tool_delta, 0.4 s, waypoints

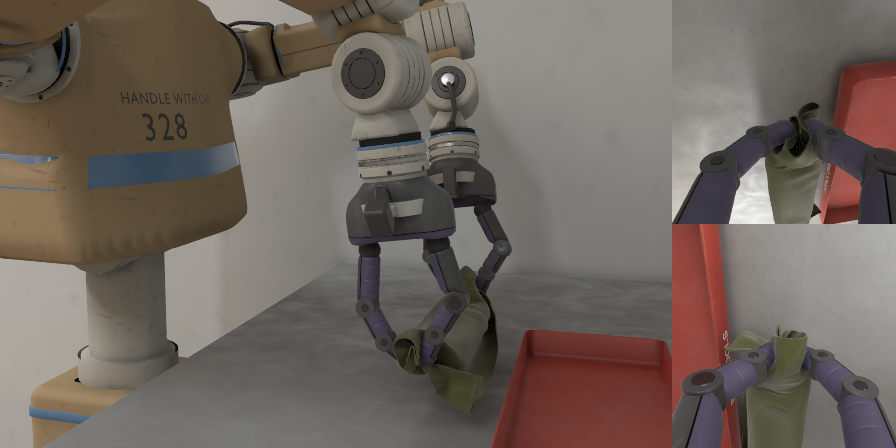R 68 206 669, 13 99 -4, -94 13 31, 2, tips 0 -9 147, 0 9 148. L 143 206 900, 3 95 -30, 94 -12 -31, 3, tips 0 20 145, 0 1 145. Base. Camera 286, 0 15 99, 100 0 0

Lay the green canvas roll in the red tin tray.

R531474502507500498498t500525486i500463476 L471523510492496500497t500479491i500529480 B500500500
